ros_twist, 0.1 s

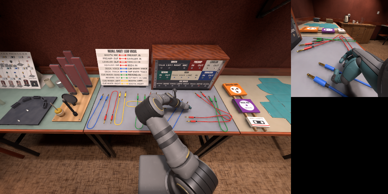R 526 -135 29, 52 -35 -78, -55 -83 0, 13, tips 14 21 90, 14 57 92, 5 36 63. Base. Head 0 49. Camera 18 159 711, 66 0 -75, 0 -100 0

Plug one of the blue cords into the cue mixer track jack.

twist: {linear: {x: 0.010, y: -0.012, z: -0.006}, angular: {x: 0.00, y: 0.00, z: 0.00}}
gripper: {position: 0.013}
thumb: {thumb_x: 0.000, thumb_y: 0.014, thumb_z: 0.009}
index: {index_x: 0.000, index_y: 0.000, index_z: 0.000}
middle: {middle_x: 0.000, middle_y: 0.000, middle_z: 0.000}
cmd_vel: {linear: {x: 0.000, y: 0.000}, angular: {z: 0.00}}
head: {pan: 0.00, tilt: 0.00}
